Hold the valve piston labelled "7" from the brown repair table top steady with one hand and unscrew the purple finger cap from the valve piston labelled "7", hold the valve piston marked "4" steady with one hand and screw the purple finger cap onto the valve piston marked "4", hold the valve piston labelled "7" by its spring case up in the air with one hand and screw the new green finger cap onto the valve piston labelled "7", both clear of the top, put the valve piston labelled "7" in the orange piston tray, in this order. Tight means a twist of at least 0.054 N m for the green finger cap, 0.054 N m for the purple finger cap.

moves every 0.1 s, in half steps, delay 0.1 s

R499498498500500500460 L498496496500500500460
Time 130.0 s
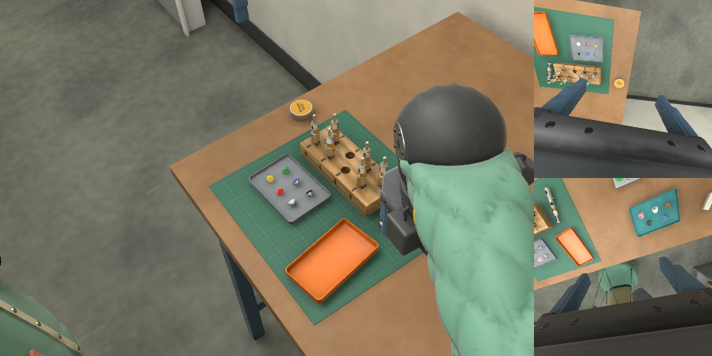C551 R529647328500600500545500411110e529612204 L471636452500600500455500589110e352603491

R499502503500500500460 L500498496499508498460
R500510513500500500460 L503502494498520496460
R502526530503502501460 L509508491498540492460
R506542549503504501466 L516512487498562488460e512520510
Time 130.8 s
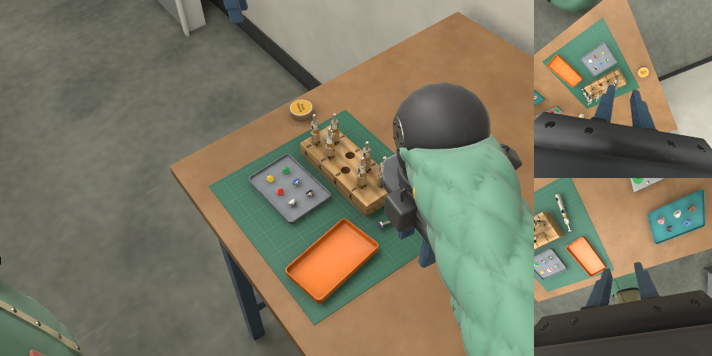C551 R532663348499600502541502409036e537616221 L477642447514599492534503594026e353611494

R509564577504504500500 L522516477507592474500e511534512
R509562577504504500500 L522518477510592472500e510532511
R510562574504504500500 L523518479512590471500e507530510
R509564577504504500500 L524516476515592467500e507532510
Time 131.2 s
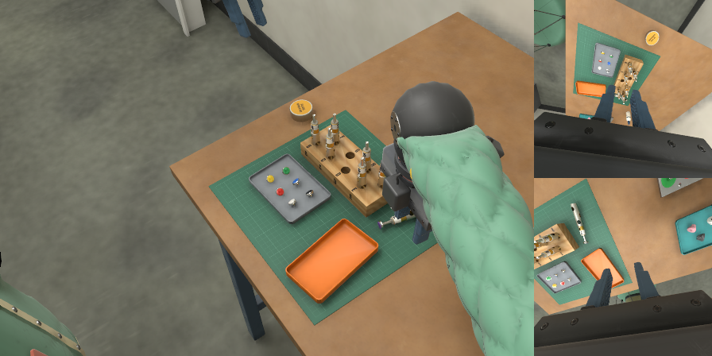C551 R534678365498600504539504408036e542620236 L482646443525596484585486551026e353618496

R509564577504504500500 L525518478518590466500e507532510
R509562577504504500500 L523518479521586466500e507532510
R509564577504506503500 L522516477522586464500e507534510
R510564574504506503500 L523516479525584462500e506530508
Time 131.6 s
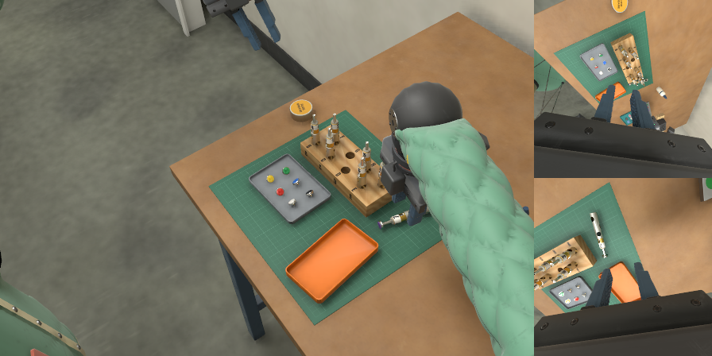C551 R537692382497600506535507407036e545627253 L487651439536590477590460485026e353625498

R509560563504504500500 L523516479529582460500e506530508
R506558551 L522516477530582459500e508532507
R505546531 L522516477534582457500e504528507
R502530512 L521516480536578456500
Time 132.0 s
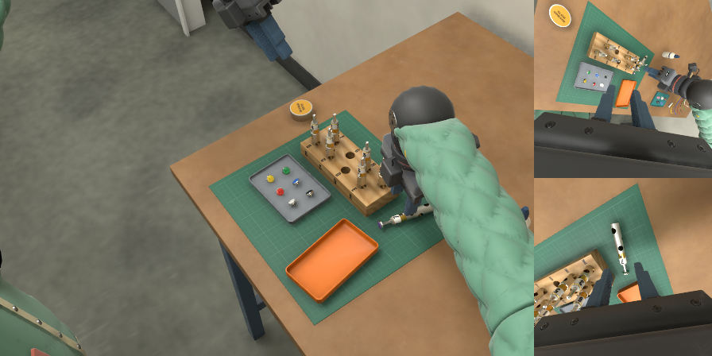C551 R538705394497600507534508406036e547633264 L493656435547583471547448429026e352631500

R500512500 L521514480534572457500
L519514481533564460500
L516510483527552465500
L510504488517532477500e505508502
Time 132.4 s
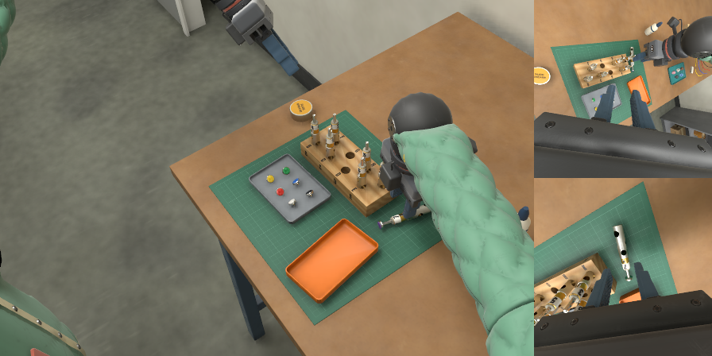C551 R538707395497600508534508406036e547634265 L497659432555576465493462408026e352637501

L503500494510516488500e507504501
R499496498 L500498496504506495500
hold
hold
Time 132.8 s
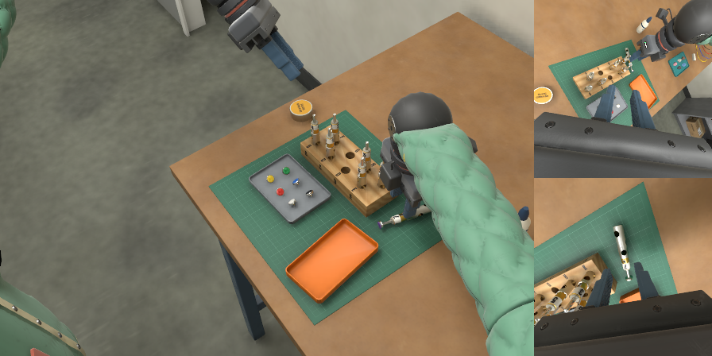C551 R538707395497600508534508406036e547634265 L498660431556574464484467407026e352637501

L499496498500500500500
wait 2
R497496495
R497494495
hold
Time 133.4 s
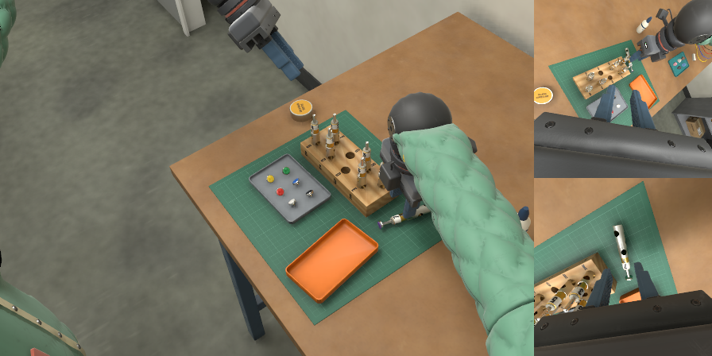C551 R538707394497600508534508406036e547634265 L498660431556574464484467407026e352637501

hold
hold
R498506496500502500489
R498516496
R495528496
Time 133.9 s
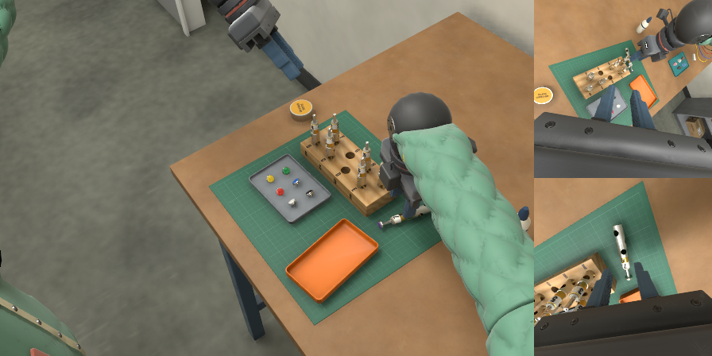C551 R538708394497600508533508406025e547635265 L498659431556574464484467407026e352637501

R494536497503502501500
R496536497
R498528496e501516515
R498522496
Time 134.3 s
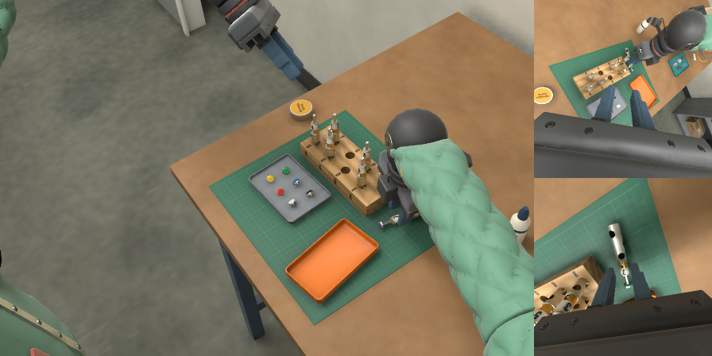C551 R538716394497600509532509406025e548639265 L498660431556574464484467407026e352637501

R499512498
hold
hold
R498498496500500500475
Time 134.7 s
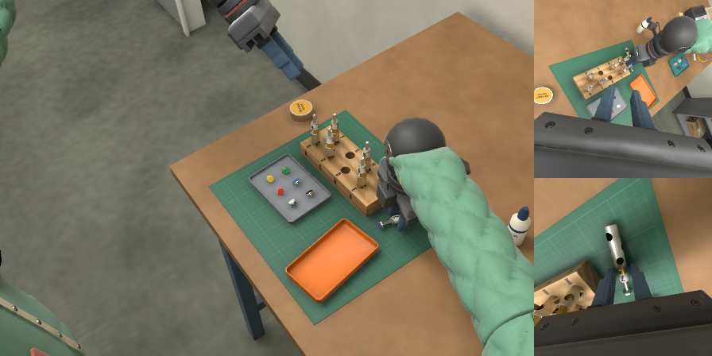C551 R537719394497600509532509406025e548639265 L498659431556574464484467407026e352637501

hold
hold
hold
hold
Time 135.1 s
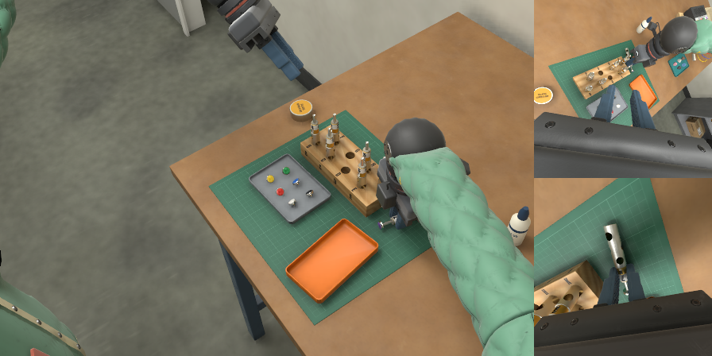C551 R537719394497600509532509406013e548639265 L498659431556574464484467407026e352637501

hold
R499488498
R499478498 L502498495
R497464499501504502500 L509502486502502499500
R496452500502510508500 L518508475505506497500
R491446505507518517500 L535516455509510495500
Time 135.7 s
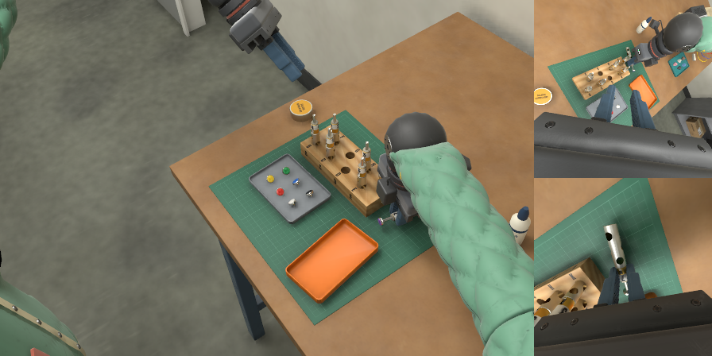C551 R537713394496600509530510405013e547637264 L499660430556574464483468407026e355636501

R486448507510528527500 L553526438511514494500e583488499
R482450509510536536500 L563534426511516492500e598486493
R478450514509542543500 L565536425513518491500e601486490
R476450515507544548500 L556534434511514492500
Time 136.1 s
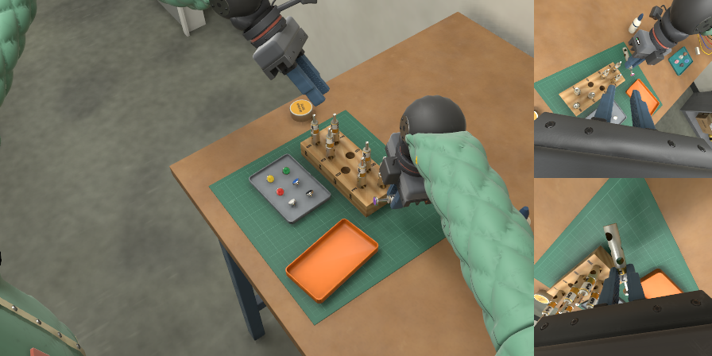C551 R534703397478596518504520402013e548640260 L511667416556574464471476407026e374633499

R476450515506542549500e504536491 L544532450508510494500
R476448515501540549500e503532494 L529524469
R478450514498538548500e503532496 L515512485
R481452512496534548500 L505506493
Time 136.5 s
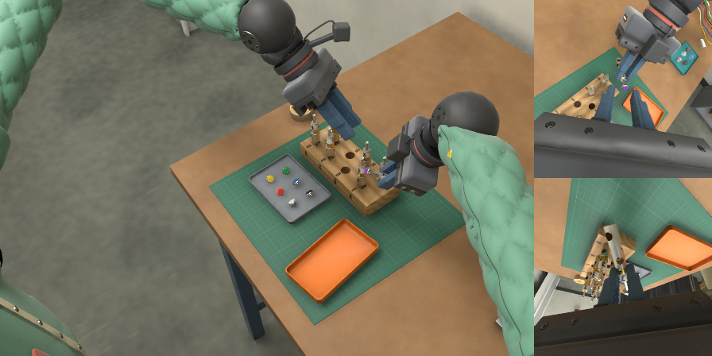C551 R529693400453582531467516407013e549645256 L519674408556574464465482408026e384633498

R485458510496528543500
R489468506496520531500
R492480502499512519500
R496490500500504509500 L498496496
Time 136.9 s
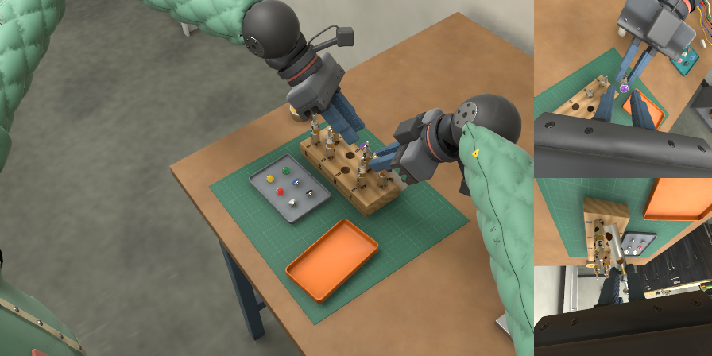C551 R527685403439569539447501415013e549650254 L520674407556574464465482408026e384633498

hold
R498496496500500500500
R498496496
hold
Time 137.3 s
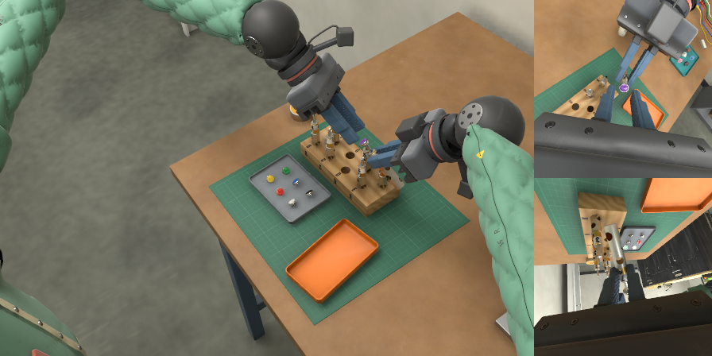C551 R526684403437567540446500416013e549650254 L520674407557574464465482408026e384633498

hold
R499498498
L500496496
R499498498 L499494494
R499498498
hold
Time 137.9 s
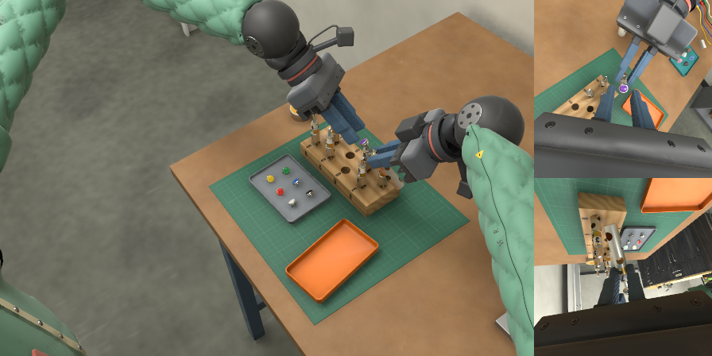C551 R526685403437567540446500416013e549650255 L520674407557574464465482408026e385633498

hold
L503502496
L508506494
L511510492
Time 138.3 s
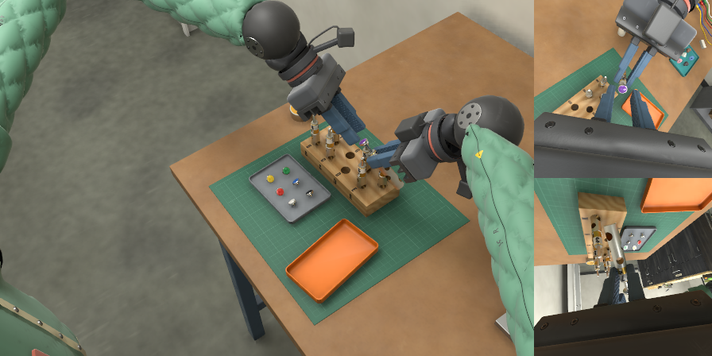C551 R526685403437567540446500416013e549650255 L521675406556574464465482408026e386633498

L512512489
L509510491
L505506493
hold
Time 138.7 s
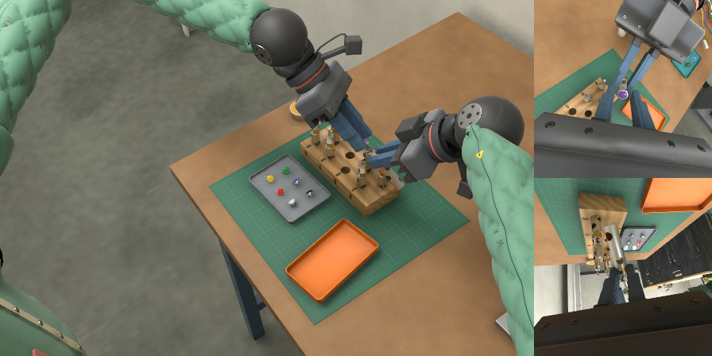C551 R526685403437567540446500416013e549650255 L523678405556574464465482408026e388634497

hold
L498498496502500499474
hold
hold
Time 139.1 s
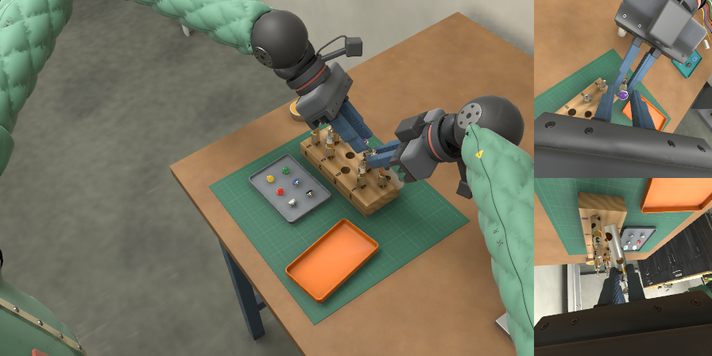C551 R526685403437567540446500416013e549650255 L523678405557574464465482408015e388634497

hold
L499496498495494503500
L499496498473466517500
L499496498451436532500e512494496
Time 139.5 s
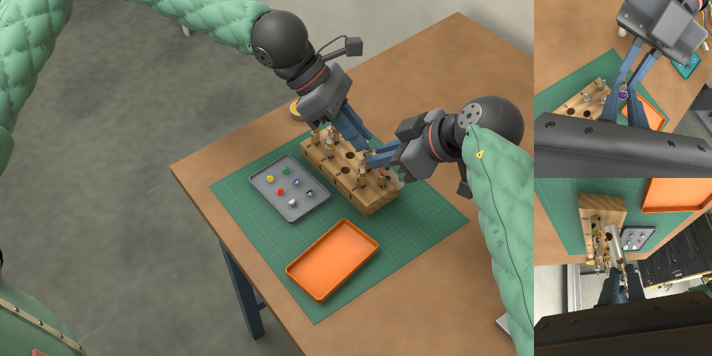C551 R526685403437567540446500416013e549650255 L523678405557574464475473407015e388634497

L498496496439420539500
L498496496437416540500
L498496496439418539500e509500500
L499496498439420539500
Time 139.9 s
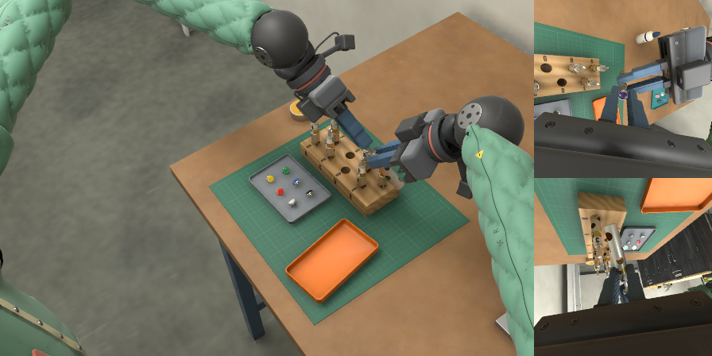C551 R526685403437567540446500416013e549650255 L523678405557574464541437434015e388633497

L498496496437418540500e510494497
L498498496437418540500
L500496496437418540500e510496497
L500496496439418539500
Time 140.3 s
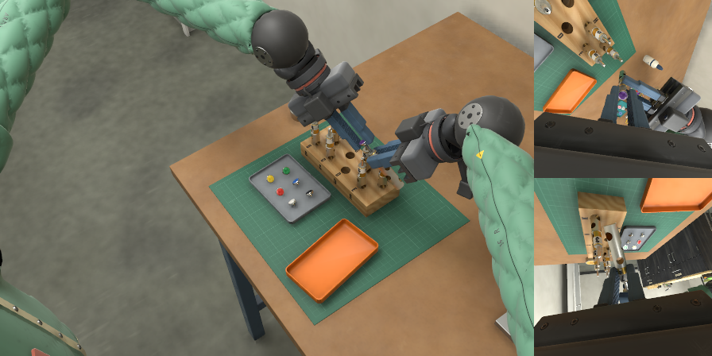C551 R526685403437567540446500416013e549650255 L523678405556574464581441505015e388631497

L498496496437418540500e510496497
L498496496436418538500
L498496496438420537500e510498497
L501496497437418540500
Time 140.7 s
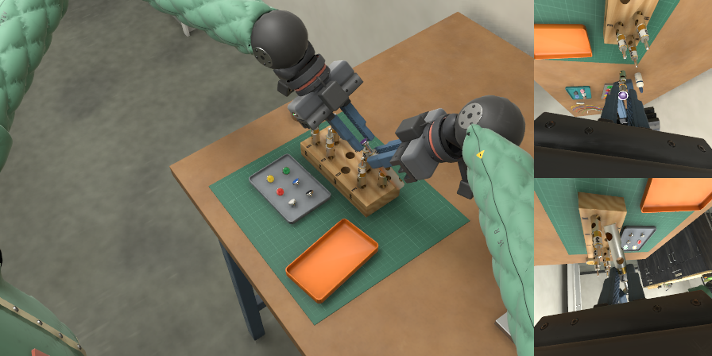C551 R526685403437567540446500416013e549650255 L523678405557574464567484573015e388629496

L501496497437420540500e512496496
L501496497437416540500
R496498497 L499496498437418540500
L499496498436418538500e510498497
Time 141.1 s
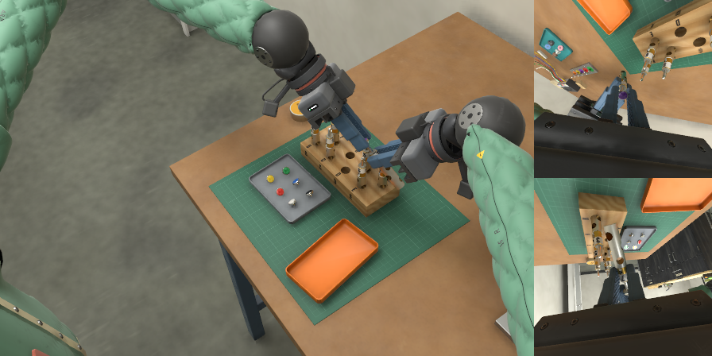C551 R526685403437567540446500416013e549650255 L523678405556575464510538592015e388627496

L499496498438418537500
L501494497437416540500e512492496
L501496497437418540500
L501496497438418537500e509492495
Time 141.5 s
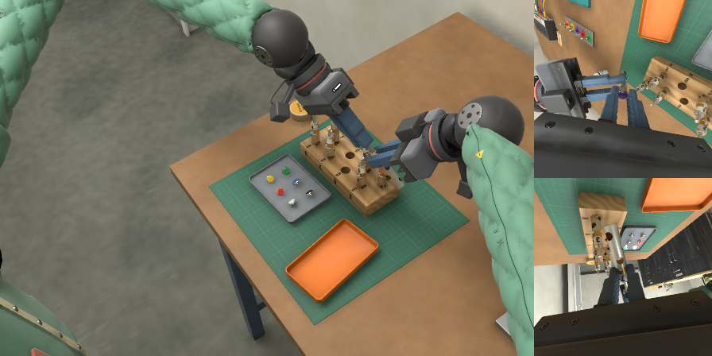C551 R526685403437567540446500416013e549650255 L523678405556575463446566552015e388625495

L499498498438416537500
L499496498437416540500
L499496498437418540500e512494496
L501496497441422538500
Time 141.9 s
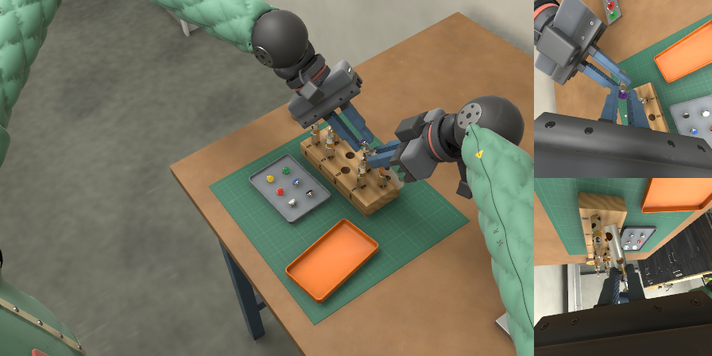C551 R526685403437567540446500416013e549650255 L523678405556574463417551477015e388622495

L501496497464452521500
L499496498488482507500
hold
hold
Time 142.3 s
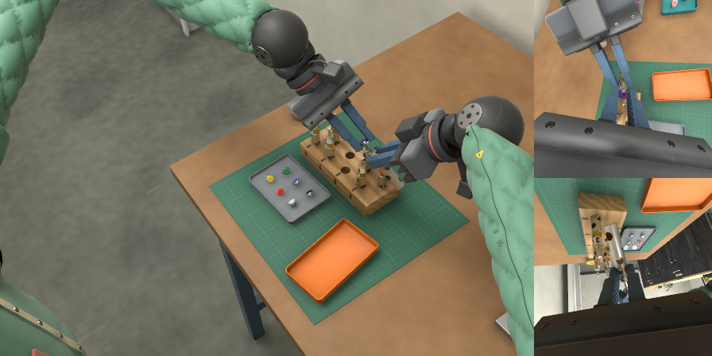C551 R526685403437567540446500416013e549650255 L523678405556574464420537452015e387622495

L499498498500500500510
L501498497500500500507
hold
hold
L498496496505506497500
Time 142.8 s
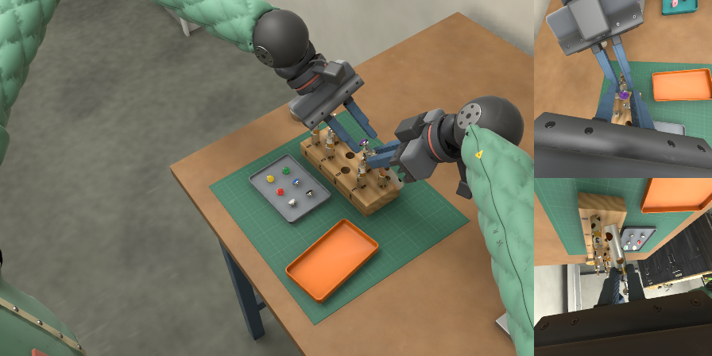C551 R526685403437567540446500416013e549650255 L523678405556574463420537452022e388622495

L498496496527534483500e512504498
L498496496551566468500
L498496496561580461500
L499498498561580461500e509520504
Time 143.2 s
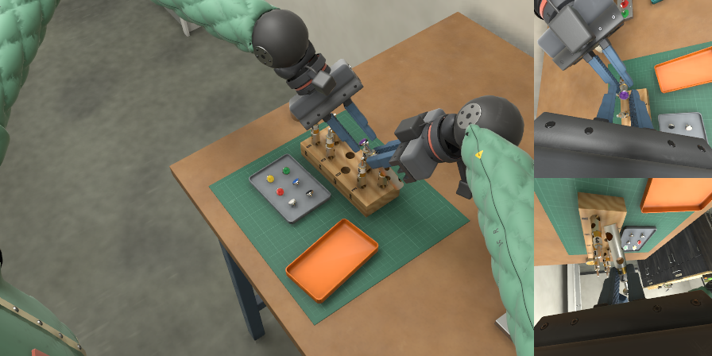C551 R526685403437567540446500416013e549650255 L523678405556574464419558492022e388624495

L499500498563582460500
L498496496563582460500e512512501
L498496496564580462500
L498496496565582461500
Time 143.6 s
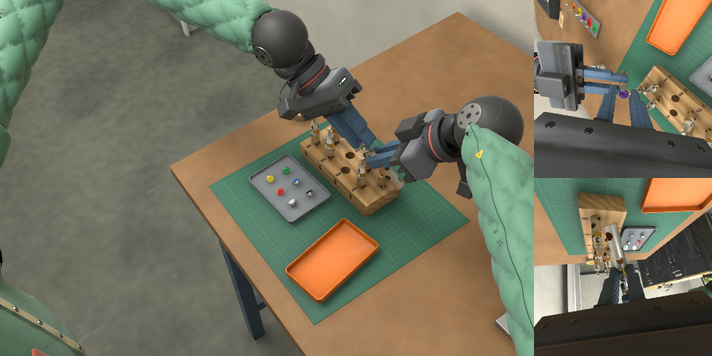C551 R526685403437567540446500416013e549650255 L523678405557574464456564563022e388625496

L501498497563582460500e512516501
L501498497561582461500
L499496498563582460500e510516502
L499498498563582460500
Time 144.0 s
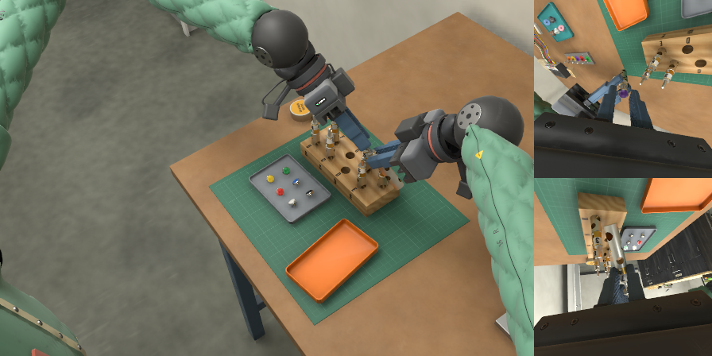C551 R526685403437567540446500416013e549650255 L523678405556574464522529593022e388628496

L498498496565584461500e512512501
L498498496565582461500
L498496496563580460500e511510499
L499496498561580461500
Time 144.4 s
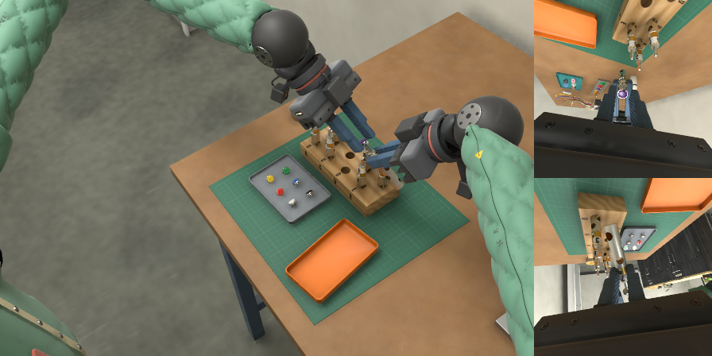C551 R526685403437567540446500416013e549650255 L523678405556574464574474562022e388630496

L499496498563582460500e510514502
L498498496563582460500
L498496496563582460500e511510499
L499498498564580462500
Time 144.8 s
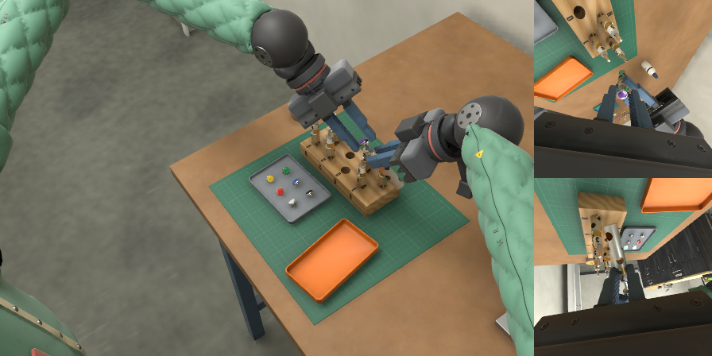C551 R526685403437567540446500416013e549650255 L523678405557574464577437490022e388631497

L501496497564580462500
L500498496561582461500e510512502
L498498496563584460500
L499496498563580460500e511508499
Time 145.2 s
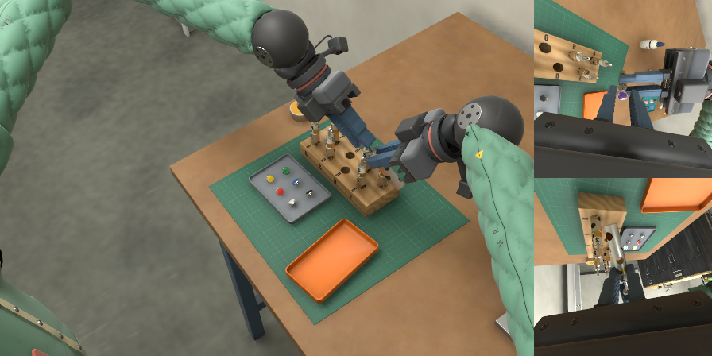C551 R526685403437567540446500416013e549650255 L523678405556574463530441425022e388633497

L498496496564582459500
L498496496558576465500
L499498498538550478500
hold
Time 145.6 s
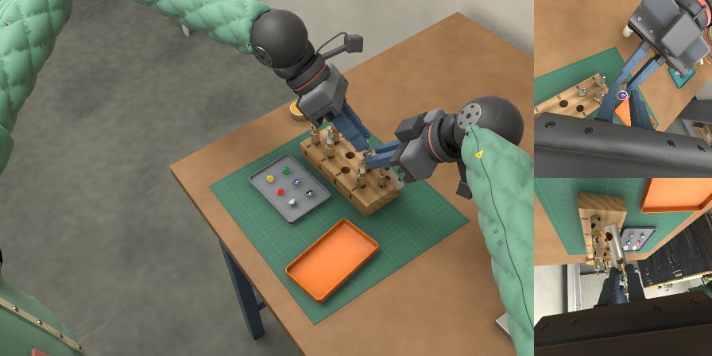C551 R526685403437567540446500416013e549650255 L523678405556575464467480408022e389634497

hold
L498496496500500500478
hold
hold
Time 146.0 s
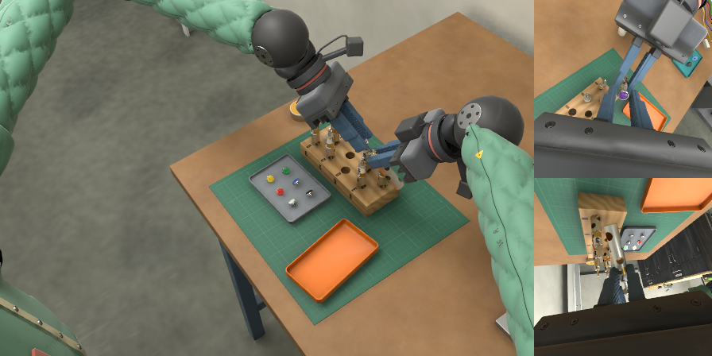C551 R526685403437567540446500416013e549650255 L523678405556574464464482408015e389634497

hold
L499496498496494502500e508498498
L499496498474464516500e508498498
L500496496451434531500
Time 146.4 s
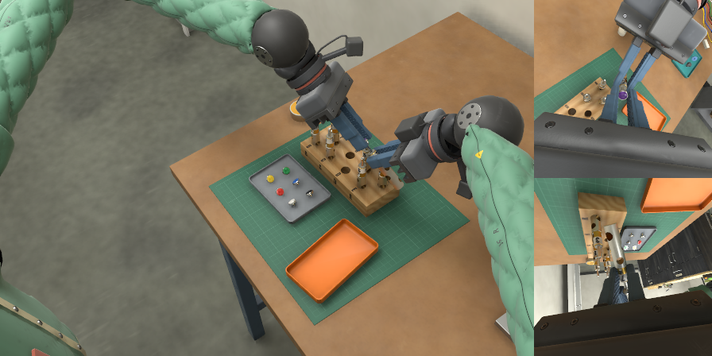C551 R526685403437567540446500416013e549650255 L523678405556574464470478407015e389633497

L500498496438422537500e510500497
L499498498438420537500
L498496496439418539500
L498496496437418540500e512496496
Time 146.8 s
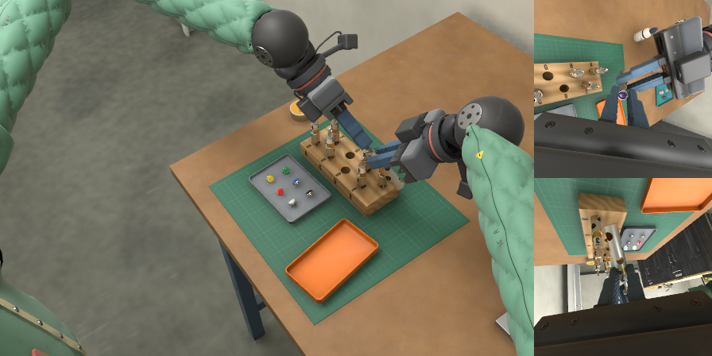C551 R526685403437567540446500416013e549650255 L523678405557574464533439428015e388633497

L500496496437418540500
L500496496437418540500
L500498496437418540500e511500499
L498498496437418540500
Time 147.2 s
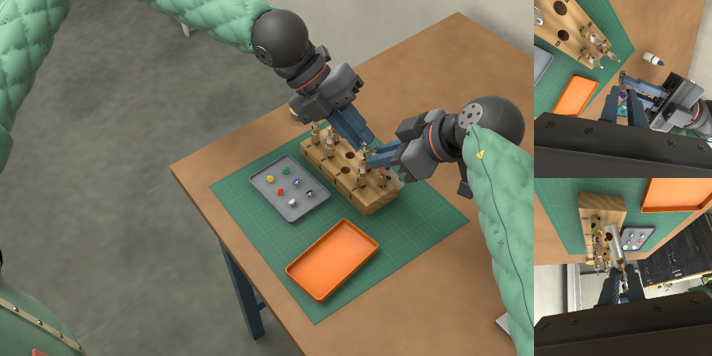C551 R526685403437567540446500416013e549650255 L523678405556574464578438495015e388631497

L498496496437416540500e510496497
L500496496438418537500
L500494496436418538500e508498498
L501496497436418538500
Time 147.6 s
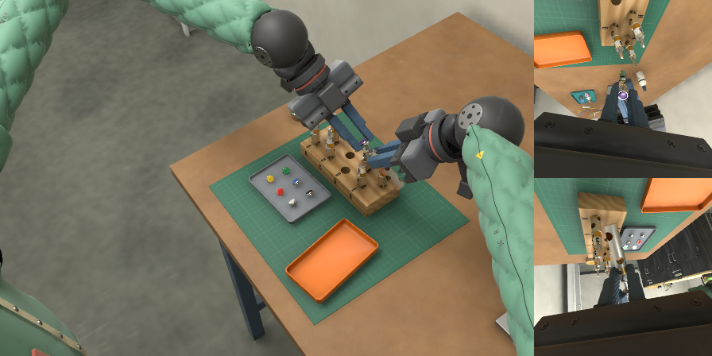C551 R526685403437567540446500416013e549650255 L523678405556574464572477566015e388629496

L501496497437418540500e512494496
L501496497437418540500
L501496497439418539500e510494497
L501496497436416538500
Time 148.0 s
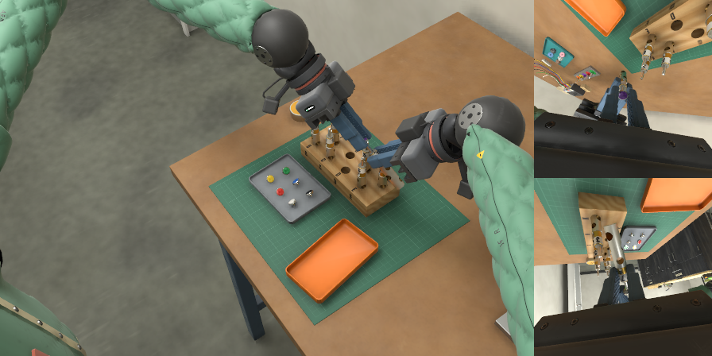C551 R526685403437567540446500416013e549650255 L523678405556575464518532593015e388627496

L501496497438416537500e510496497
L499496498439420539500
L501496497439420539500e512494496
L501498497438418537500
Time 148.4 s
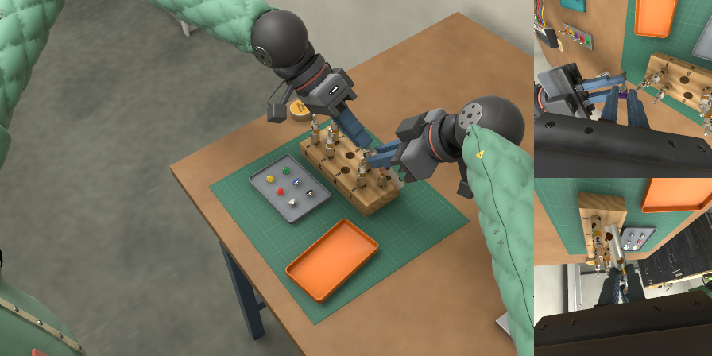C551 R526685403437567540446500416013e549650255 L523678405556574463453565560015e388625495

L501496497437416540500e508492498
L499496498439418539500
L499496498439416539500e512488493
L499498498440422536500
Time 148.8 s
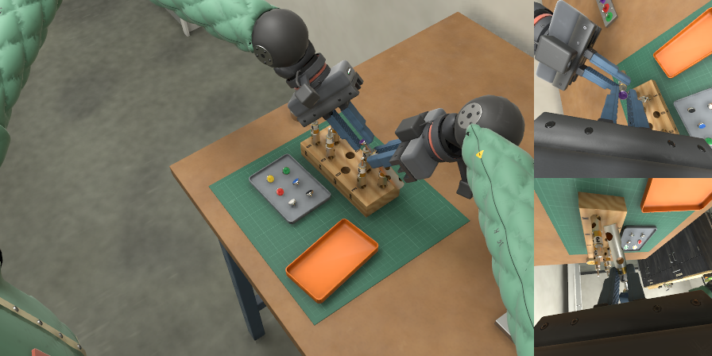C551 R526685403437567540446500416013e549650255 L523678405556574464418555486015e388622495

L501496497464454521500
L500496500489484508500
L499496498
hold
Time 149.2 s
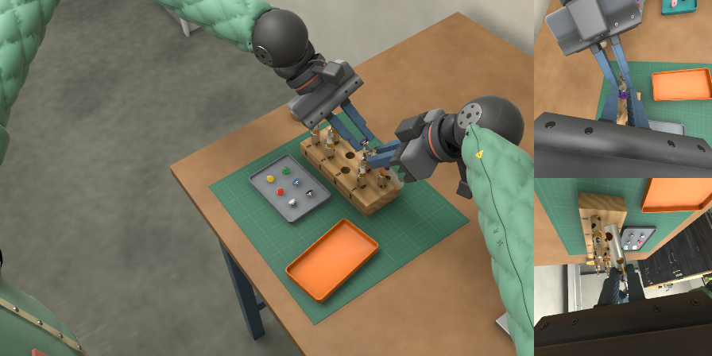C551 R526685403437567540446500416013e549650255 L523678405556574463420537452015e387622495

L501496497502500499510
L501496497502500499507
hold
L498498496500500500500
L498498496505506497500
